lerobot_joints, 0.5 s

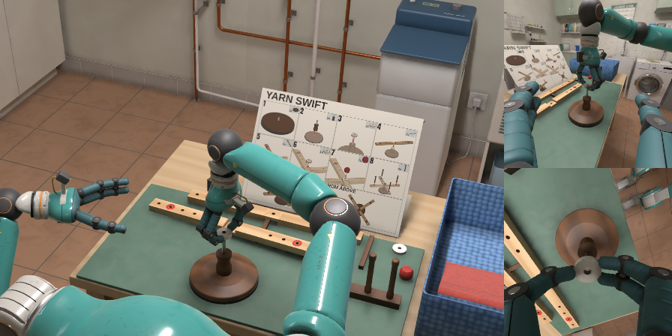R joints 121 26 -75 69 -80 93 93, 521 69 140, -1 1 -100, -92 39 1, 26, tips 0 -23 129, 12 20 131, -12 19 131. L joints 28 37 40 121 -68 81 -126, 429 267 231, 43 -90 -7, -90 -43 0, 126, tips 0 75 145, 12 -74 147, -12 -74 147. Torso joints 416. Base. Camera -694 -413 1225, 78 27 -57, 34 -94 2
{"right_j1.pos": 121.1, "right_j2.pos": 25.6, "right_j3.pos": -75.3, "right_j4.pos": 68.6, "right_j5.pos": -80.0, "right_j6.pos": 93.2, "right_j7.pos": 92.8, "right_grip.pos": 20, "right_thumb_x.pos": 0.0, "right_thumb_y.pos": -23.1, "right_thumb_z.pos": 129.3, "right_index_x.pos": 11.5, "right_index_y.pos": 20.2, "right_index_z.pos": 130.5, "right_middle_x.pos": -11.5, "right_middle_y.pos": 18.9, "right_middle_z.pos": 130.6, "left_j1.pos": 28.3, "left_j2.pos": 37.3, "left_j3.pos": 39.7, "left_j4.pos": 120.5, "left_j5.pos": -68.1, "left_j6.pos": 81.1, "left_j7.pos": -125.8, "left_grip.pos": 100, "left_thumb_x.pos": 0.0, "left_thumb_y.pos": 75.2, "left_thumb_z.pos": 145.4, "left_index_x.pos": 11.5, "left_index_y.pos": -74.1, "left_index_z.pos": 146.5, "left_middle_x.pos": -11.5, "left_middle_y.pos": -74.1, "left_middle_z.pos": 146.5, "t1.pos": 416.0, "forward.pos": 0.0, "left.pos": 0.0, "turn_left.pos": 0.0}

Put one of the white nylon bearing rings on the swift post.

{"right_j1.pos": 120.2, "right_j2.pos": 25.4, "right_j3.pos": -75.8, "right_j4.pos": 68.9, "right_j5.pos": -80.6, "right_j6.pos": 92.4, "right_j7.pos": 93.0, "right_grip.pos": 8, "right_thumb_x.pos": 0.0, "right_thumb_y.pos": -16.8, "right_thumb_z.pos": 127.0, "right_index_x.pos": 11.5, "right_index_y.pos": 12.4, "right_index_z.pos": 126.7, "right_middle_x.pos": -11.5, "right_middle_y.pos": 12.8, "right_middle_z.pos": 128.0, "left_j1.pos": 28.3, "left_j2.pos": 37.3, "left_j3.pos": 39.7, "left_j4.pos": 120.6, "left_j5.pos": -68.1, "left_j6.pos": 81.1, "left_j7.pos": -125.8, "left_grip.pos": 100, "left_thumb_x.pos": 0.0, "left_thumb_y.pos": 75.2, "left_thumb_z.pos": 145.4, "left_index_x.pos": 11.5, "left_index_y.pos": -74.1, "left_index_z.pos": 146.5, "left_middle_x.pos": -11.5, "left_middle_y.pos": -74.1, "left_middle_z.pos": 146.5, "t1.pos": 416.0, "forward.pos": 0.0, "left.pos": -0.2, "turn_left.pos": 0.0}
